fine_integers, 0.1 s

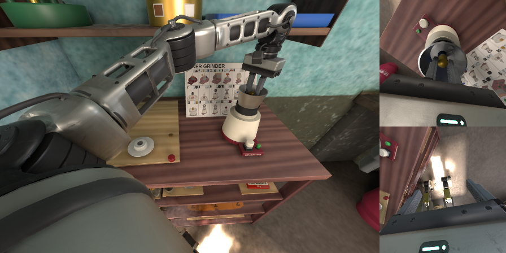R 376 -145 257, 0 0 -100, 0 -100 0, 110. L 586 172 217, 0 0 -100, 19 98 0, 24. Head 42 42. Camera 103 55 435, 56 50 -66, 66 -75 0
37649,-14542,25687,-31401,22,-5,11000,58564,17180,21722,3030,31256,28,2354,7247,7251

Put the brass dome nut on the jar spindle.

37672,-14526,25686,-31402,48,3,11000,58487,17150,21424,3852,31175,-63,1916,7224,7253
